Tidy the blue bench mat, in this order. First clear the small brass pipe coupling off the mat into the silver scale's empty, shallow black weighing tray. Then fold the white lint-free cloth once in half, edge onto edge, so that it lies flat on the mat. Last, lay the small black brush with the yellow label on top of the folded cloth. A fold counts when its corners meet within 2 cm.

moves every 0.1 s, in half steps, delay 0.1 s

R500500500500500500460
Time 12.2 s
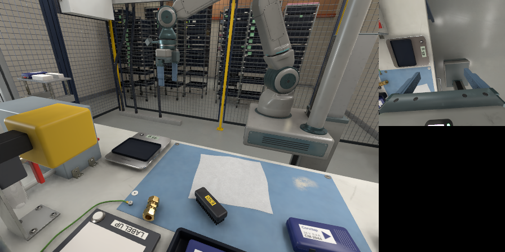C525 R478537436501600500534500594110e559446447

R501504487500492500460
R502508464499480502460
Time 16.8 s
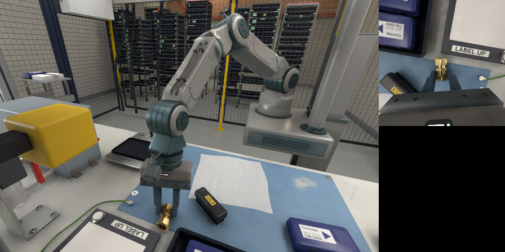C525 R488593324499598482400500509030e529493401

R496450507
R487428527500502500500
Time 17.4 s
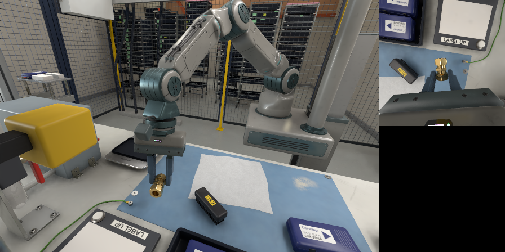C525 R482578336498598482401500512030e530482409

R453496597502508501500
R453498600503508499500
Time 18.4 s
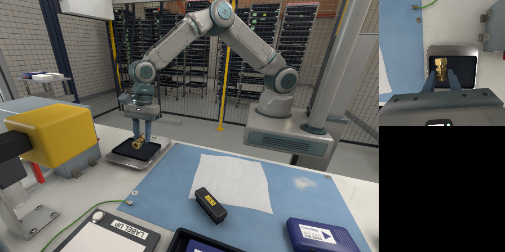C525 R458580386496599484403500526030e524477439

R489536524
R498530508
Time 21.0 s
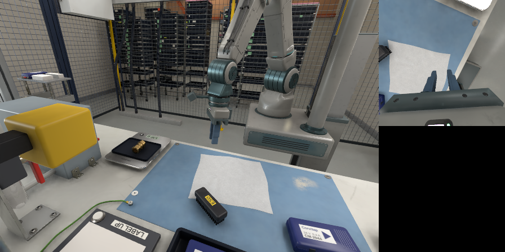C525 R525577384497600498496502600026e563448423

R576556492503542495500
R544566495502520497500
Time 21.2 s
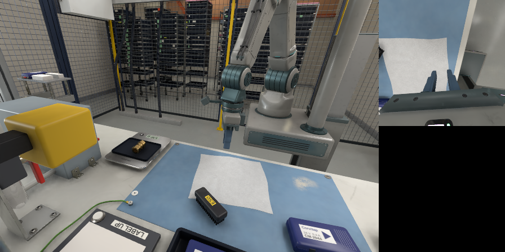C525 R537583383499600499519501598026e568448416

R520558497
R506542501
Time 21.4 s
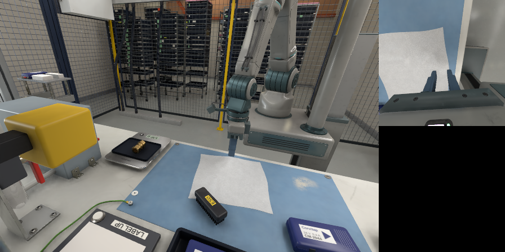C525 R539589383500600500521500598026e566450414

R502520501500500500500
hold
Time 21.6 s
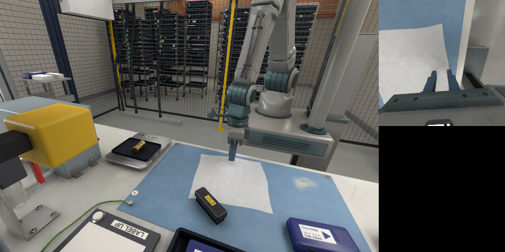C525 R540592383500600500521500598026e564453411

hold
hold
R496502503
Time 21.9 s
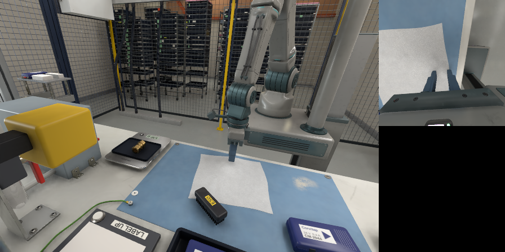C525 R540592383500600500522500598026e563453410

R494506506
R494508506
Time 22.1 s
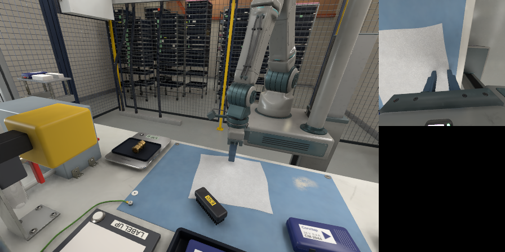C525 R539593383500600500522500598026e563453410

R498508503
R499508502
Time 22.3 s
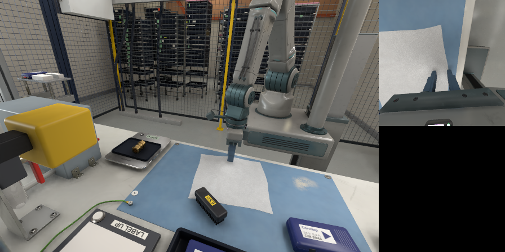C525 R539594384500600500522500598026e562454410

R499508502
R498510499
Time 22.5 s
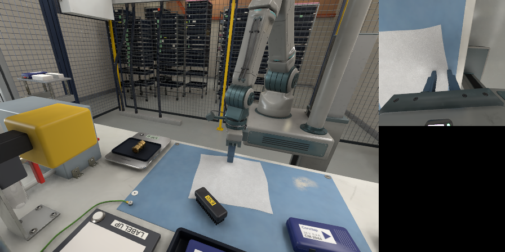C525 R539594384500600500521500598026e562454409

R500500500
hold
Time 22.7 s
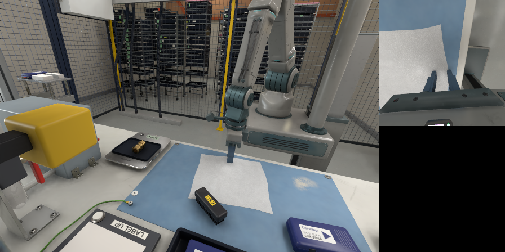C525 R539595384500600500521500598026e561455409

hold
hold
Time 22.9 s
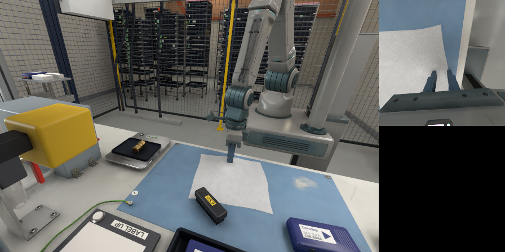C525 R539595384500600500521500598026e562454409

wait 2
R500504500
R500506500500500500497
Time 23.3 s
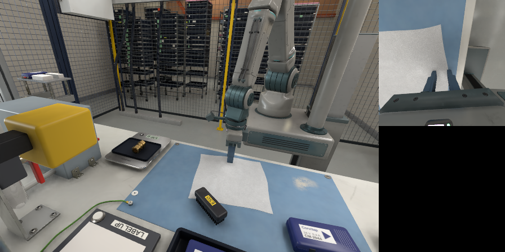C525 R539595384500600500521500598026e562454409

hold
R498506499500500500497
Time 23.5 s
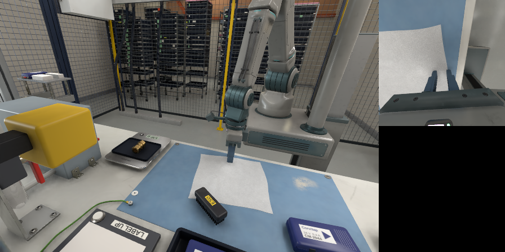C525 R539595384500600500522500598023e562455409

hold
R500506500498500499497
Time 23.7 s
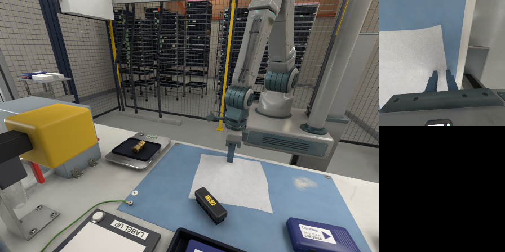C525 R539595384500600500522500598020e562455409

hold
R500506500500500500497
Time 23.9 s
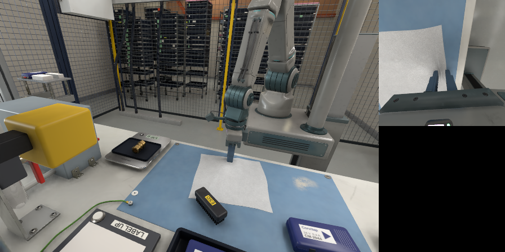C525 R539595384500600500521500598017e561455409

hold
R500506500499500502497
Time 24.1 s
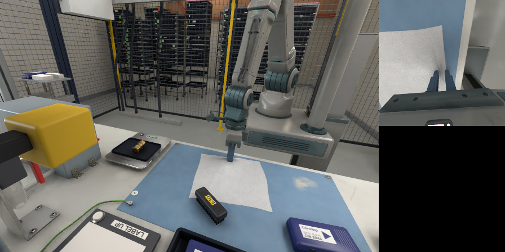C525 R539595384500600500521500598015e561455409

hold
R500506500500500500497
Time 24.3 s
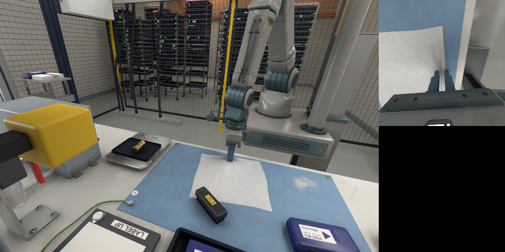C525 R539595384499600500521500598012e562455409

hold
R500506500500500500497
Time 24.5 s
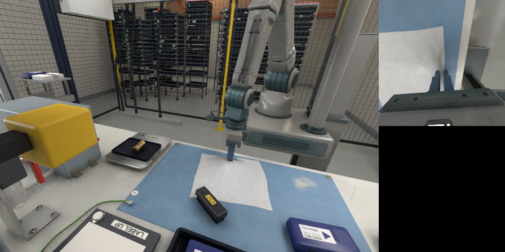C525 R539595384500600500521500598008e562455409

hold
R500506500
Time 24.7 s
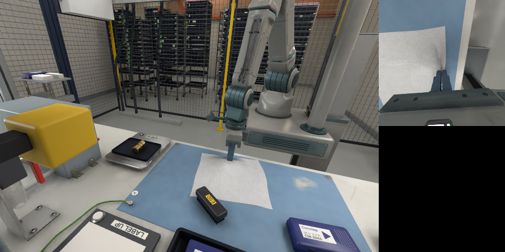C525 R539595384500600500521500598002e562455409

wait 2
R501502503500500500496
R502498508
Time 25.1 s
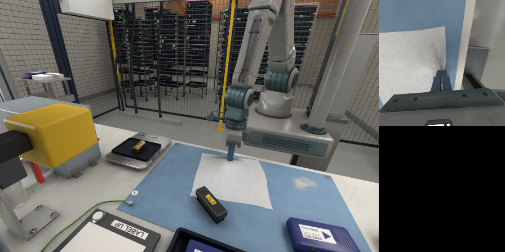C525 R539595384500600500521500598002e562455409

R504498518
R503498523500500500508
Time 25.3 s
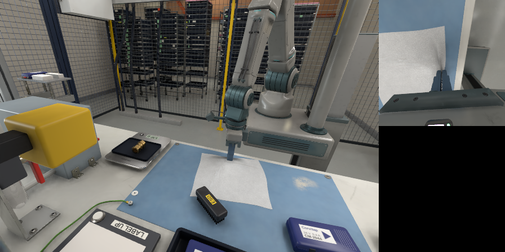C525 R539595384500600500521500598002e562454410

R504500521
R505500516
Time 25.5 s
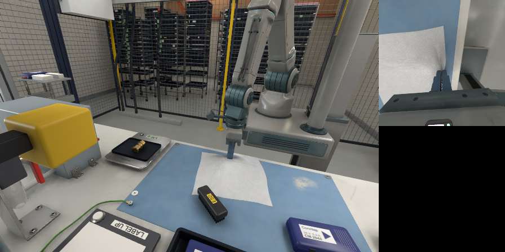C525 R539594387500600500521500598002e562454411

R503500511
hold
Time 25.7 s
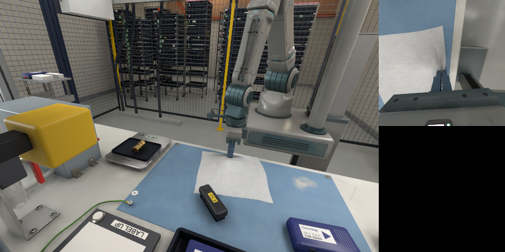C525 R540594388500600500521500598002e562453412

hold
hold
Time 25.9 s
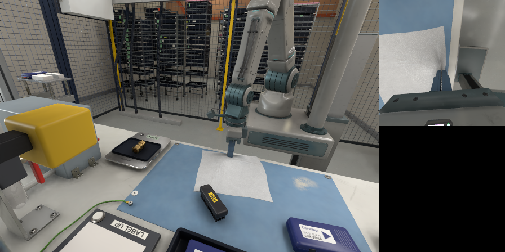C525 R540594389500600500521500598002e562453412

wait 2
R499490497511500497500
R499480493524500495500
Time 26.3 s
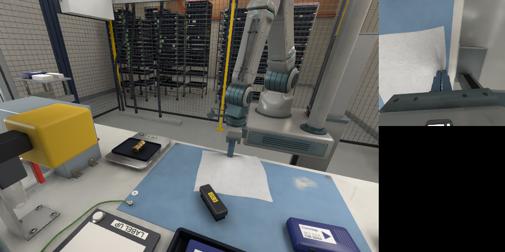C525 R540594389500600501522499598002e562453412

R499476486532500495500
R497478485537500495500
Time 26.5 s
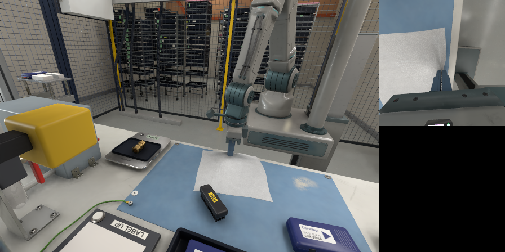C525 R540592388502599511521489597002e564453409

R496482482540500495500
R497488477540500495500
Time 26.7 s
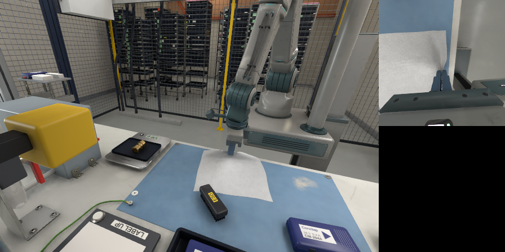C525 R539589386504597524521475595002e567455404

R498492476538500494500
R498494476538500494500
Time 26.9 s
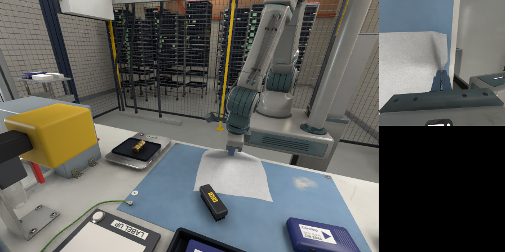C525 R539588384506592538520461590002e568459398

R498496476538500494500
R496498475538500494500
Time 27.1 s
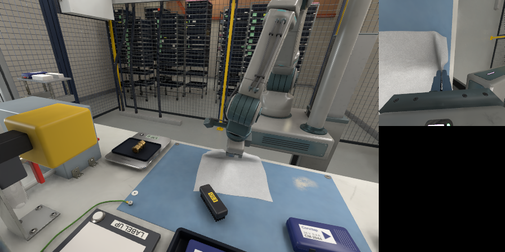C525 R538587381508586550519449584002e568464391

R496498475538500494500
R496500470538500494500
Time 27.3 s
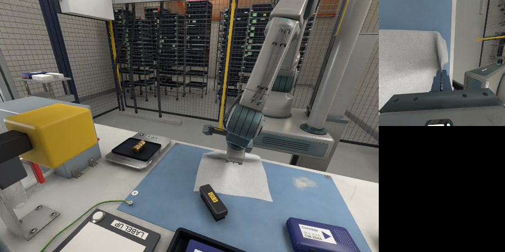C525 R538587378511576565517435574002e566474382

R495500456528500495500
R491500442514500496500
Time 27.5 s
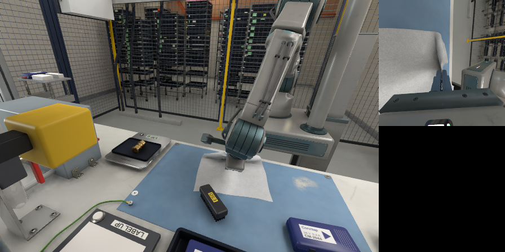C525 R537587375512569572516427567002e566478379

R490498440493500501500
R490500440476500505500
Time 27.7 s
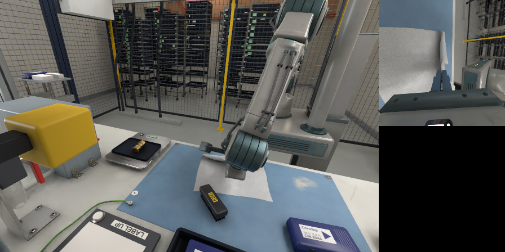C525 R536587368513567574516425565002e565484375

R489504437472500505500
R488510431477500503500
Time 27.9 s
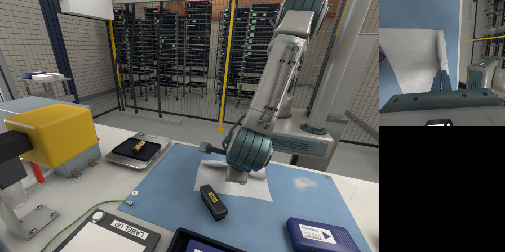C525 R535587361511574567517433572002e565484375

R489514437475500504500
R492516449467500507500
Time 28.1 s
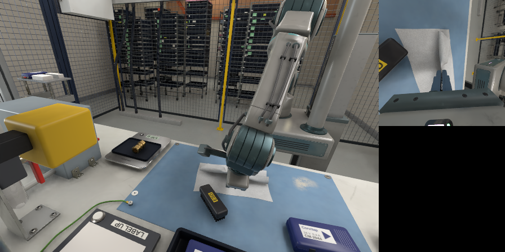C525 R534589354510579561518438577002e565485375

R494512462465500506500
R495510472472500505500
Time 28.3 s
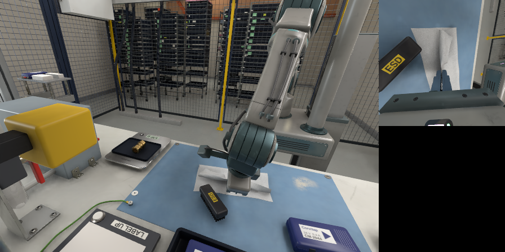C525 R533590349508586550519449584002e565483376

R496506482485500503500
hold
